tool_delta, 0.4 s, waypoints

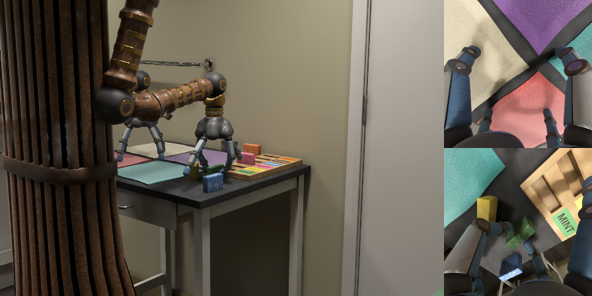R -26 464 1915, 0 100 0, 80 0 -59, 44, tips 0 -32 179, 146 0 157, 0 32 179, -146 0 157. L -316 484 2271, 0 100 0, 76 0 -65, 195, tips 0 110 179, 110 0 179, 0 -110 179, -110 0 179. Base. Camera 1327, 0 20 98, 100 0 0

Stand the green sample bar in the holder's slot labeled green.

R500500500500500500477t500514500i499500501m500488500r501500501 L500500500
